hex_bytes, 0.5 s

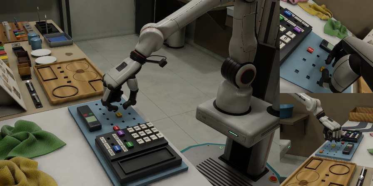R -60 608 1005, 0 100 -1, -89 -1 -45, 6, tips 24 47 155, 25 87 156, 9 62 105, -14 57 93, -30 56 84. Camera 655, 1 47 88, 100 -2 0

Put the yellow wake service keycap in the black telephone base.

7DA7F787D8057FA7E1F50800800800800800800800800800800800800800800800
